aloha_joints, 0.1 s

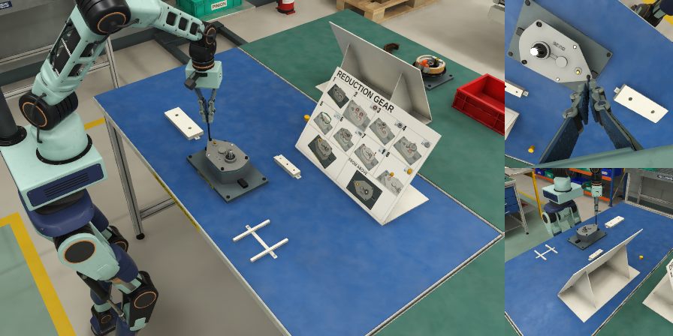R joints 59 35 63 115 -39 53 -22, 452 -64 168, 0 1 -100, -73 69 1, 4. Torso joints 423. Base. Camera -128 -1152 1057, 42 61 -67, 82 -57 -1
[1.025, 0.616, 1.094, 2.015, -0.679, 0.932, -0.383, 0.03, 0.423, 0.000, 0.000, 0.000]

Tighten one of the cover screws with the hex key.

[1.118, 0.550, 1.149, 2.064, -0.628, 0.937, -0.427, 0.00, 0.423, 0.000, 0.000, -0.001]
